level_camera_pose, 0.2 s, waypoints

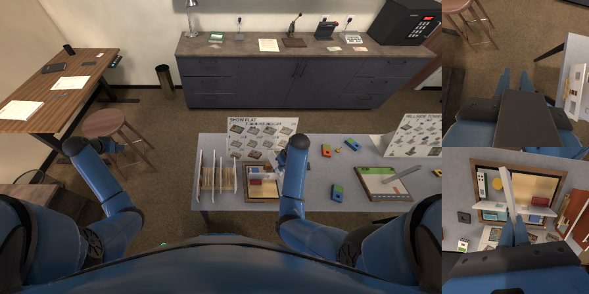R 312 739 370, 1 100 0, -96 1 -28, 7. L -501 650 433, 0 84 54, 100 0 -1, 24. Base. Head 0 56. Camera 951, 0 83 56, 100 0 0
R578685343501600500404501472007 L375662358500584554600500499024 B500500500 E500500

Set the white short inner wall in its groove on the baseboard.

R584687342501600500400501498000 L375662358500584554600500500024 B500501500
